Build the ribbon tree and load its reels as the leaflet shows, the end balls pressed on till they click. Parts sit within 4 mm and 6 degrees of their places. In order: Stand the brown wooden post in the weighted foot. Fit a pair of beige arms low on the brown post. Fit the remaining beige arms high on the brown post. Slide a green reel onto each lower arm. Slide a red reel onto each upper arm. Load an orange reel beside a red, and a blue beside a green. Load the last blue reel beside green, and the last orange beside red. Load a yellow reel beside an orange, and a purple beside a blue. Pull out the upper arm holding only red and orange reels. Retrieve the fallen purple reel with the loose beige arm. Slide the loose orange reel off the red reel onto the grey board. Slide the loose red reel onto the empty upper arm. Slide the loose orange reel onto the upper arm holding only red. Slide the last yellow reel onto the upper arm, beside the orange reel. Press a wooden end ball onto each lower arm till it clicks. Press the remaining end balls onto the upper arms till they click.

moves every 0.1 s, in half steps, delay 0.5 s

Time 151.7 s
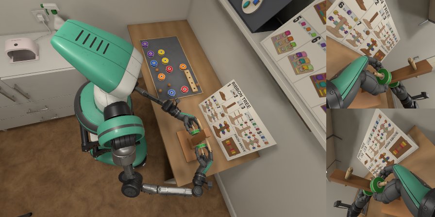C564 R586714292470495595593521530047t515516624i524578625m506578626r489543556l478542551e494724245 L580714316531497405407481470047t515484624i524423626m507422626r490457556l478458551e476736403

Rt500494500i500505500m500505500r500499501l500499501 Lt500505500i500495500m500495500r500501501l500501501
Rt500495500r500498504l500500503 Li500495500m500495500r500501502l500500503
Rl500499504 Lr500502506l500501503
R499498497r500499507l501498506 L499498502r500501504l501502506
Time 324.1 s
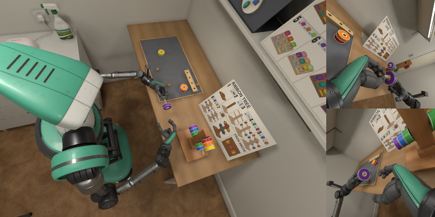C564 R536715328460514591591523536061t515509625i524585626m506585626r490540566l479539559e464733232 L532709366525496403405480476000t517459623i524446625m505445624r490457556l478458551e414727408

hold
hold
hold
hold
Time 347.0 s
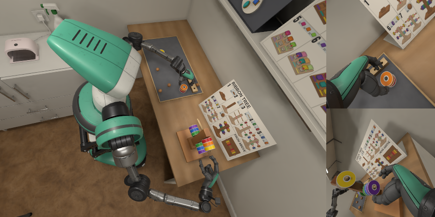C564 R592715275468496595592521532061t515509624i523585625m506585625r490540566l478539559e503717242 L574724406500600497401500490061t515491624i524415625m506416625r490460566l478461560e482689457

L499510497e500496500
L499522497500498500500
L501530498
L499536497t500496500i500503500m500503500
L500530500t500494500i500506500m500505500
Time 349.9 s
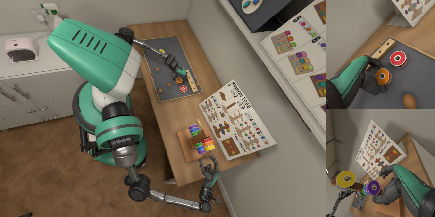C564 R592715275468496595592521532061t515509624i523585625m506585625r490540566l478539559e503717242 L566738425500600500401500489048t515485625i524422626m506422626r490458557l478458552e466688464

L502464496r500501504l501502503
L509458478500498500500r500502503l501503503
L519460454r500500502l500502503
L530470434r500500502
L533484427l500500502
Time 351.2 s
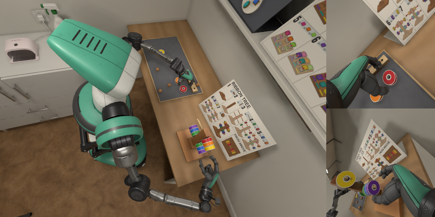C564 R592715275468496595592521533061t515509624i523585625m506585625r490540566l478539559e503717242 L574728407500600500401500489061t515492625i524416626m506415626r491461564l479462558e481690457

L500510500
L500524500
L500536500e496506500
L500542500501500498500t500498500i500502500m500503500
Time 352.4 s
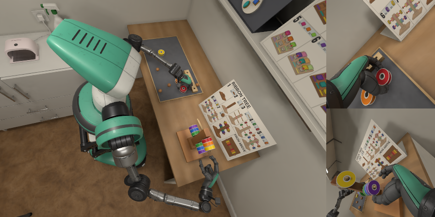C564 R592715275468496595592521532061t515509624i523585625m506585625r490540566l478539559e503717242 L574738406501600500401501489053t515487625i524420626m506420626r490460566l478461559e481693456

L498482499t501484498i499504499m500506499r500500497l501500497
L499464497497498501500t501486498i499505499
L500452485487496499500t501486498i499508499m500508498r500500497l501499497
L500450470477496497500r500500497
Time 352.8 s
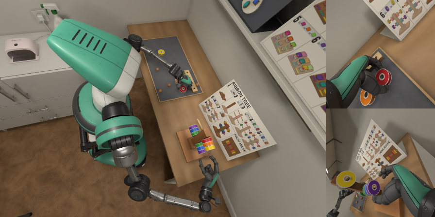C564 R592715275468496595592521533061t515509624i523585625m506585625r490540566l478539559e503717242 L574739406501600500401501489049t515488625i524424626m506423625r490460566l478461559e481693456

L498456458471494497500l500500498
L498464452467494497500t500486498r500499497l500500498
L499468450465494496500
L497468449465494496500r500499497l500499498e498506499
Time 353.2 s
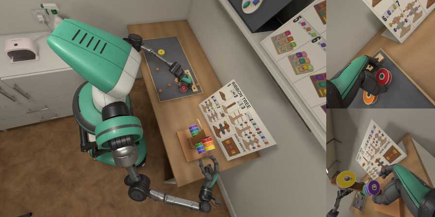C564 R592715275468496595592521533061t515509624i523585625m506585625r490540566l478539559e503717242 L574734405501600498401501488047t515485624i524423625m506423625r490460563l479461556e481692456

L497468449465492496500e498506499
L499468450465492496500
L498470447463494495500i500507499r500499499l500499499
L497472449463494495500
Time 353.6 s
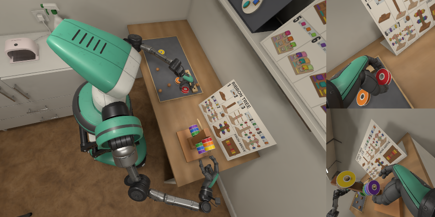C564 R592715275468496595592521533061t515509624i523585625m506585625r490540566l478539559e503717242 L574725395505597476401501484047t515486624i524424625m506424625r490460559l479460554e481692456

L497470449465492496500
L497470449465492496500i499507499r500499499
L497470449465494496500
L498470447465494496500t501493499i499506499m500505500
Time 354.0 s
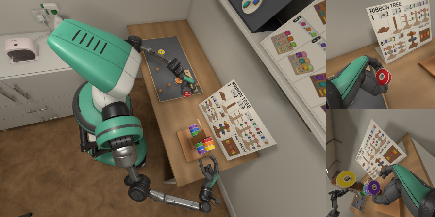C564 R592715275468496595592521533061t515509624i523585625m506585625r490540566l478539559e503717242 L574717383510587452402499479047t514486624i524424625m506424625r490459557l478459552e481694455

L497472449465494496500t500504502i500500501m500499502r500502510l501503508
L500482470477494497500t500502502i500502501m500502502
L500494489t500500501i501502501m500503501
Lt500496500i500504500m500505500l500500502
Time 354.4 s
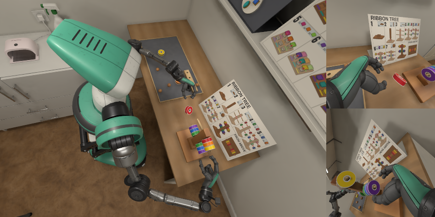C564 R592715275468496595592521533061t515509624i523585625m506585625r490540566l478539559e503717242 L574710371515571431403496474028t515473623i524430625m506431623r490458556l478458551e480699453

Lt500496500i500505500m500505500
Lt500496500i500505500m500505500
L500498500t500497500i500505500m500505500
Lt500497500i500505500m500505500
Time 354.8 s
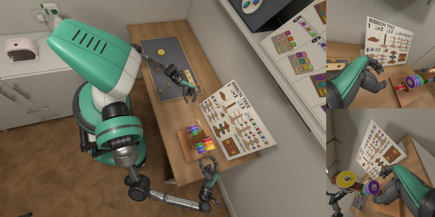C564 R592715275468496595592521533061t515509624i523585625m506585625r490540566l478539559e503717242 L574705362520555419404493472026t515474624i523432625m506433625r490460565l479461558e481705449

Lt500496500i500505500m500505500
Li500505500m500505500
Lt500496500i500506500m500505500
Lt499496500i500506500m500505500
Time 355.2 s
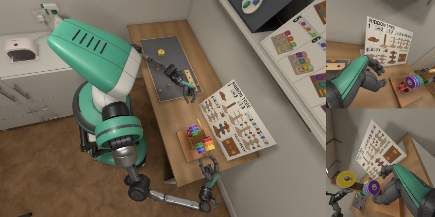C564 R592715275468496595592521533061t515509624i523585625m506585625r490540566l478539559e503717242 L574705362520555419404493471015t515469624i524439625m506440625r490460566l479461559e481705449

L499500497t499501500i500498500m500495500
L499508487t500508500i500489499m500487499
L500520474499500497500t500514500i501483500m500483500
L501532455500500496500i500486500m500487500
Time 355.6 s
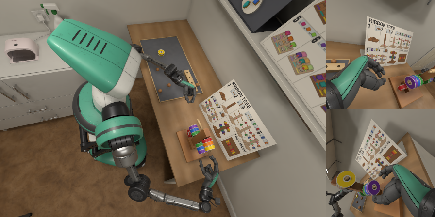C564 R592715275468496595592521533061t515509624i523585625m506585625r490540566l478539559e503717242 L574705362520555419404493471005t516465624i524445626m506446626r490460566l479461559e481705449

L501540440500500496500
L501544431500500496500m500498500
L501546431500500494500i500499500
L500546433500500494500
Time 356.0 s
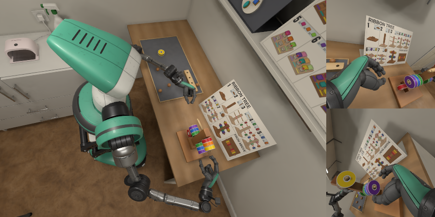C564 R592715275468496595592521533061t515509624i523585625m506585625r490540566l478539559e503717242 L574706360520555419404493472013t515468624i524441625m506439625r490460566l479461559e481706448

L499544435500500494500e508530454
L500534448e506520464
L499522465501500498500e503516473
L501512483
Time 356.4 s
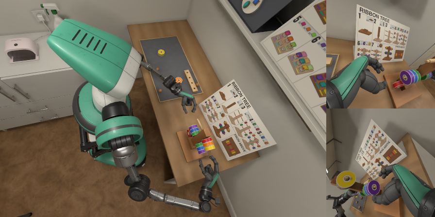C564 R592715275468496595592521532061t515509624i523585625m506585625r490540566l478539559e503717242 L574715347522554419404496472032t515476624i524430626m507430625r490460566l479461559e484713440

L500506496
hold
hold
hold
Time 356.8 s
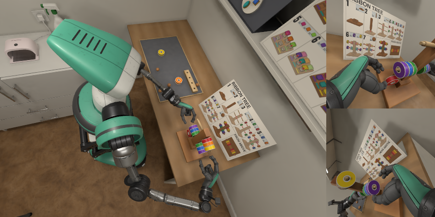C564 R592715275468496595592521532061t515509624i523585625m506585625r490540566l478539559e503717242 L575724335523554419404500472032t515477624i524430626m506430625r490460566l479461559e486719430

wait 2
L503508488
L506516474498502499500
L507520468
L508518471
L506516474
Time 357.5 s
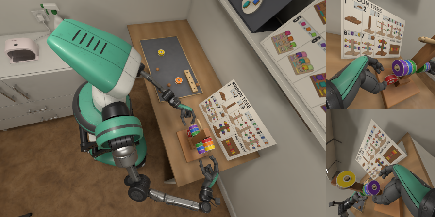C564 R592715275468496595592521533061t515509624i523585625m506585625r490540566l478539559e503717242 L575725333523554419404500472032t515477624i524430626m506430625r490460566l479461559e486721428

L504514480
L503508488
hold
hold
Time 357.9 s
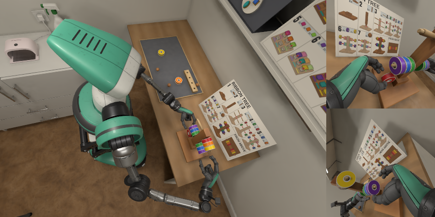C564 R592715275468496595592521532061t515509624i523585625m506585625r490540566l478539559e503717242 L576728328523554419404500473032t515477624i524430626m506430625r490460566l479461559e487722425

Lt500497500i500503500m500503500
Lt500495500i500506500m500505500
Lm500505500
Lt500496500i500506500m500505500
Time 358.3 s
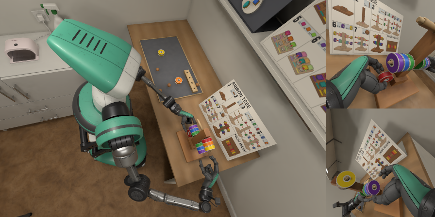C564 R592715275468496595592521533061t515509624i523585625m506585625r490540566l478539559e503717242 L577731324523553419404500473032t515477624i524430626m506430625r490460566l479461559e488723420

Lt500496500i500506500m500505500
Lt500496500i500506500m500505500
Lt500496500i500506500m500505500
Lt500501500i500501500m500505500
Lt500494498i499504498m500502498r500500499
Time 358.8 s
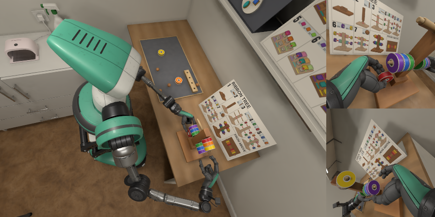C564 R592715275468496595592521533061t515509624i523585625m506585625r490540566l478539559e503717242 L577731324523554419404500473023t515473624i524435626m506434625r490460566l479461559e488724420

Lt501486496i498506497m499504497r500500497l501499498
Lt502480494i498508497m499506497
Lr500500497l501500497
Lt502483495i499509497m500507497r500500497l500500498
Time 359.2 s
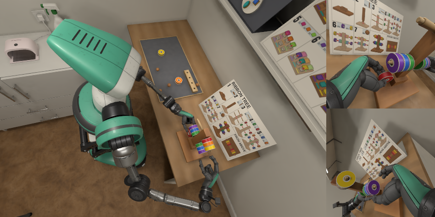C564 R592715275468496595592521533061t515509624i523585625m506585625r490540566l478539559e503717242 L577731324523553419404500473016t515470625i524440626m507440626r490460566l479461559e488723420

Lr500500497l500500498
Lr500500497l500500498
hold
L499498502r500499497l500499498
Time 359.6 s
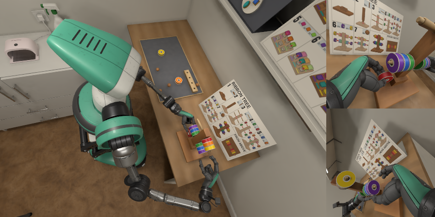C564 R592715275468496595592521533061t515509624i523585625m506585625r490540566l478539559e503717242 L577731324523554419404500473014t515469624i523441625m506440625r490459564l479460558e488724420

L495494511
L493488523r500499498l500499498
L486488544e488486545
L480486563503502499500r499499498l500499498e478480562
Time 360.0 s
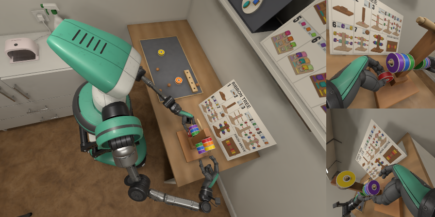C564 R592715275468496595592521533061t515509624i523585625m506585625r490540566l478539559e503717242 L577731324523554419404500473013t515469624i524441625m507440625r490460560l479461555e488724420

L478480569506508496500e478472569
L480474563511512494500e487462568
L488470540519518491500
L494468515523522486500
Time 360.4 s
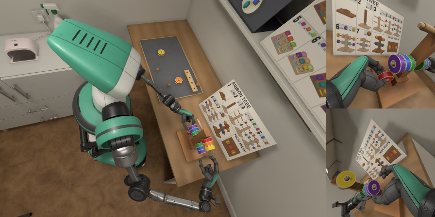C564 R592715275468496595592521533061t515509624i523585625m506585625r490540566l478539559e503717242 L576729328523553419404500473013t515469624i524441625m507440625r490459557l478459552e487723422

L497468501526524485500
L498468499525524487500
L498468499525524487500
L498468499523524486500
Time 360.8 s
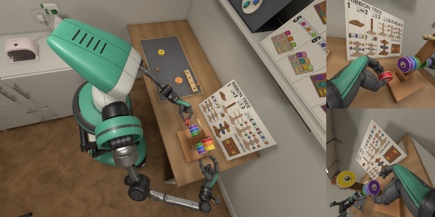C564 R592715275468496595592521533061t515509624i523585625m506585625r490540566l478539559e503717242 L571725342520558421402505479013t515469624i524441625m507440625r490458556l478458551e483717436

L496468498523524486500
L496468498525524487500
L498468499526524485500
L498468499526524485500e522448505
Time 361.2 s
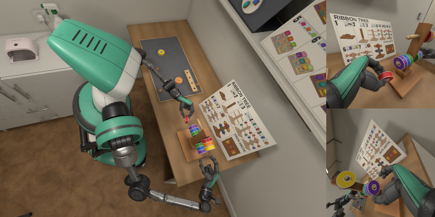C564 R592715275468496595592521533061t515509624i523585625m506585625r490540566l478539559e503717242 L571718343514571430402518499013t515469624i524441625m507440625r490458556l478458551e488707442

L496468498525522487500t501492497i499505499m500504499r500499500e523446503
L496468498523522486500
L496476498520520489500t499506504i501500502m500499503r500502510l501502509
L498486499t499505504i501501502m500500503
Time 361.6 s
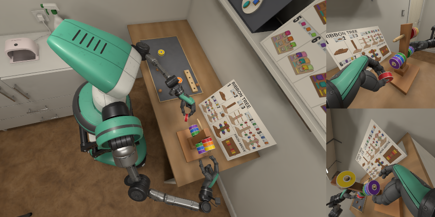C564 R592715275468496595592521533061t515509624i523585625m506585625r490540566l478539559e503717242 L570712343511581443406527520010t515466624i524443625m506441625r490458556l478458551e493697445

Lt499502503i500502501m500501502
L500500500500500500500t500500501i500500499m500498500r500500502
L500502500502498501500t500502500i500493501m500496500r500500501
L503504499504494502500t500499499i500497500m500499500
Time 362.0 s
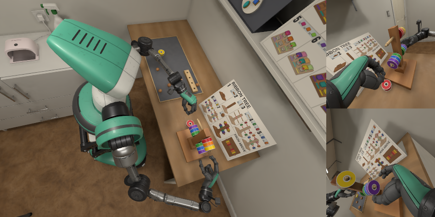C564 R592715275468496595592521533061t515509624i523585625m506585625r490540566l478539559e503717242 L569706343512589457414531541000t516457621i523448624m506447623r490457556l478459551e498687445

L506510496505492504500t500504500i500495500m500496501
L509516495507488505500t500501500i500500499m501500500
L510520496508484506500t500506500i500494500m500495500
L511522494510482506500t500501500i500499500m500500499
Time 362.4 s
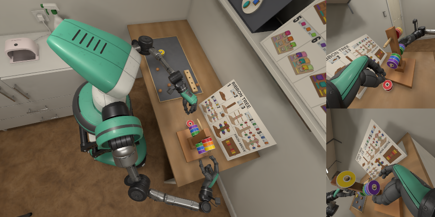C564 R592715275468496595592521533061t515509624i523585625m506585625r490540566l478539559e503717242 L569705343511591459416531544000t515461625i524448625m506446625r490460566l479461560e499684445

L512522492510480506500t500505500i500495500m499495500
L512524492512480507500t500501500i500499500m500499500
L511526494512480507500t500506500i500494500m500494500
L513524495513480505500t500502500i500498500m500498500
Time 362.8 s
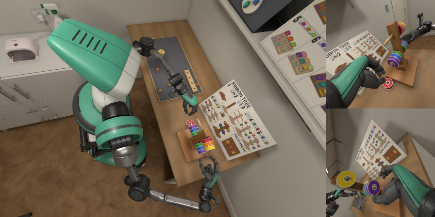C564 R592715275468496595592521532061t515509624i523585625m506585625r490540566l478539559e503717242 L571708342511592464412526539005t515463625i524443625m507443626r490460566l479461560e501685443

L513524495512480507500t500505500i500495500m500494500
L512524492510480506500t500501500i500499500m500499500
L512524492510480506500t500506500i500495500m500495500
L512526492512480507500t500502500i500498500m500498500
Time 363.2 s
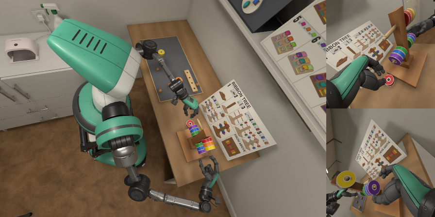C564 R592715275468496595592521532061t515509624i523585625m506585625r490540566l478539559e503717242 L573713341510596473405518527013t515467624i524439626m506440625r490460566l479461560e505685437

L514526493512482507500t500506500i500495500m500495500
L514524493512482507500t501501500i500498500m500498500
L513524495512480507500t501505500i500495500m500495500e517492459
L513524495510480506500t500501500i500499500m500498500
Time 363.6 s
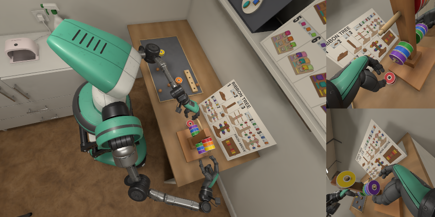C564 R592715275468496595592521532061t515509624i523585625m506585625r490540566l478539559e503717242 L576719340509598482402511513021t515471624i524435626m506435625r490460566l479461560e510685430

L511520494510482506500t500506500i500495500m500495500
L509520495509486504500t500501500i500499500m500499500
L508514497507490503500t500506500i500495500m500495500
L505508498506492502500t500501500i500499500m500499500
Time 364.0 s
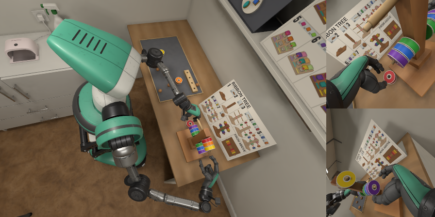C564 R592715275468496595592521532061t515509624i523585625m506585625r490540566l478539559e503717242 L579725339504600492400504500030t515476625i524430626m506430625r490460566l479461560e514685421

L503504499t500506500i500495500m500495500
Lt500510500i500491500m500491500
Lt500509500
hold
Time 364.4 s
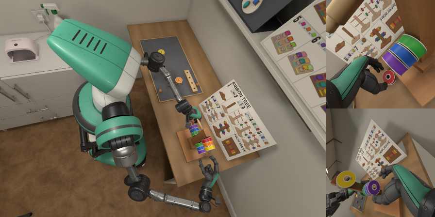C564 R592715275468496595592521533061t515509624i523585625m506585625r490540566l478539559e503717242 L581730338500600499401500488038t515479625i524426626m506426625r490460566l479461560e517684413

hold
hold
hold
hold
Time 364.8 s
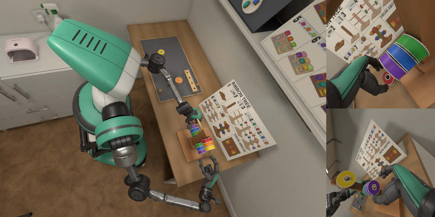C564 R592715275468496595592521533061t515509624i523585625m506585625r490540566l478539559e503717242 L582731338500600501401500485055t515488625i524418626m506418625r490460566l479461560e517684410

hold
L503512499498500499500
L505526498496498498500
L504536500
L503536499498500499500
L500534500
L500528500
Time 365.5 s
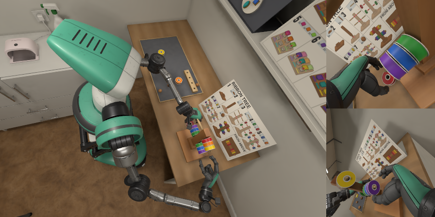C564 R592715275468496595592521533061t515509624i523585625m506585625r490540566l478539559e503717242 L582731338500600500401500485060t515491625i524416626m506415625r490460566l479461560e517684410

L500516500
hold
hold
Lt500496500i500502500m500503500
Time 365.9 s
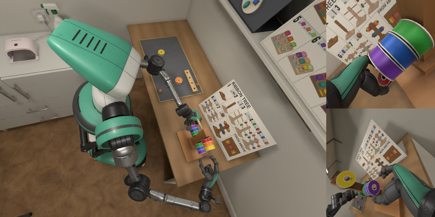C564 R592715275468496595592521532061t515509624i523585625m506585625r490540566l478539559e503717242 L583738338500600499401500484061t515491625i524416626m506415625r490460566l479461560e516688410

Lt500494500i500504500m500505500
Li500504500m500505500
Lt500496500i500505500m500505500
Lt500496500i500505500m500505500
Lt500501500i500505500m500501500
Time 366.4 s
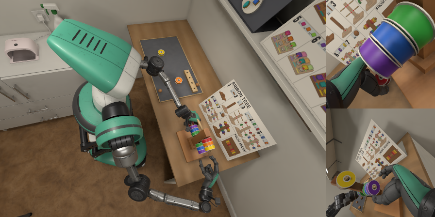C564 R592715275468496595592521533061t515509624i523585625m506585625r490540566l478539559e503717242 L583742338500600499401500484060t515491625i524416626m506415625r490460566l479461560e516690409

Lt500499500i500501500m500501500
Lt501492499i499503499m500503499r500500499l500500499
Lt501484498i499505499m500507498r500500497l500500497
Lt501481497i499508499m500509498
